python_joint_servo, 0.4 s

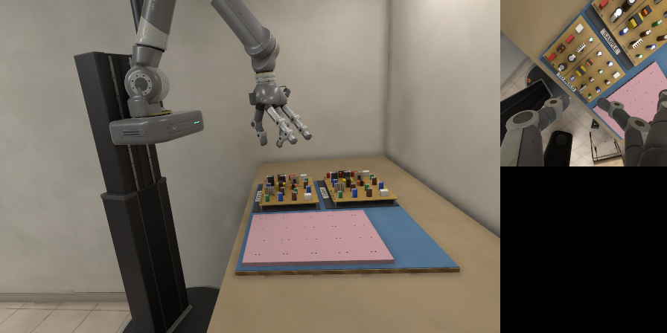R joints -24 15 -15 129 -3 41 20, 458 67 217, 2 0 -100, 89 -46 1, 49, tips 0 -37 176, 30 125 156, 0 35 178, -30 125 157. Torso joints 901. Base. Camera 780 -785 381, -42 87 -26, 91 40 -10
arm.servo_j([-0.413, 0.270, -0.265, 2.258, -0.060, 0.707, 0.354])
arm.gripper.move(0.049)
arm.move_thumb(0.000, -0.037, 0.176)
arm.move_index(0.030, 0.125, 0.156)
arm.move_middle(0.000, 0.035, 0.178)
arm.move_ring(-0.030, 0.125, 0.157)
torso.move(0.901)
base.move(0.000, 0.000, 0.000)

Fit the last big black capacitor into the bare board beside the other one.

arm.servo_j([-0.393, 0.247, -0.278, 2.244, -0.089, 0.768, 0.315])
arm.gripper.move(0.050)
arm.move_thumb(0.000, -0.038, 0.176)
arm.move_index(0.030, 0.124, 0.156)
arm.move_ring(-0.030, 0.124, 0.157)
